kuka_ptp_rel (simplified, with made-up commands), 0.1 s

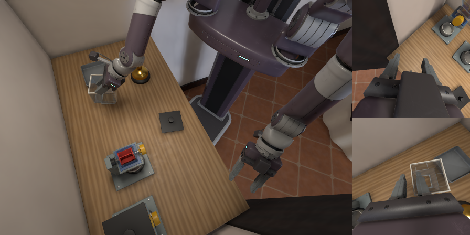R joints 3 18 83 46 88 -28 126, 539 -322 159, 47 -50 -73, -72 -69 2, 28. L joints 17 29 30 111 -9 -30 2, 500 303 199, 63 11 -77, 17 -99 0, 60. Torso joints 819. Base. Camera 703 151 757, -39 -23 -89, -62 78 7

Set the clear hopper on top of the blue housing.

R: PTP_REL {A1 0.32, A2 2.27, A3 -0.28, A4 -1.78, A5 -0.71, A6 0.15, A7 0.49}
L: PTP_REL {A1 0.05, A2 -0.04, A3 0.02, A4 0.05, A5 -0.06, A6 -0.06, A7 0.02}
